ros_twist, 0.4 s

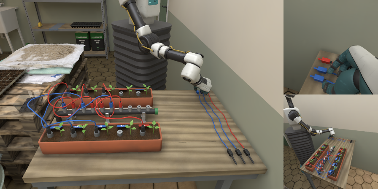R 500 -57 42, -39 37 -84, 69 72 -1, 9, tips 15 30 124, 15 64 126, 6 43 74, -10 40 66, -21 39 60. Base. Camera 922 -945 586, -60 60 -53, 70 71 1

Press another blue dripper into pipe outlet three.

twist: {linear: {x: -0.006, y: 0.012, z: -0.015}, angular: {x: 0.03, y: 0.02, z: 0.01}}
gripper: {position: 0.009}
thumb: {thumb_x: 0.000, thumb_y: 0.000, thumb_z: 0.000}
index: {index_x: 0.000, index_y: 0.000, index_z: 0.000}
middle: {middle_x: 0.000, middle_y: 0.000, middle_z: 0.000}
ring: {ring_x: 0.000, ring_y: 0.000, ring_z: 0.000}
little: {little_x: 0.000, little_y: 0.000, little_z: 0.000}
cmd_vel: {linear: {x: 0.000, y: 0.000}, angular: {z: 0.000}}
